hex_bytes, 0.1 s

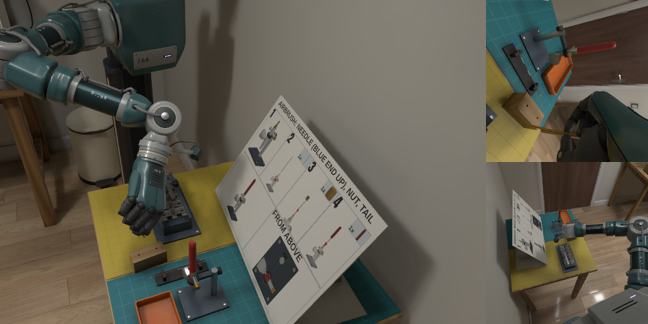R -184 606 547, -56 79 -26, 42 1 -91, 0, tips 17 36 106, 19 54 108, 7 43 70, -10 41 63, -21 40 56. Camera 703, 4 61 79, 100 -7 0

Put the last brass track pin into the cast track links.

8237A18248029A580DFFF800800800800800800800800800800800800800800800
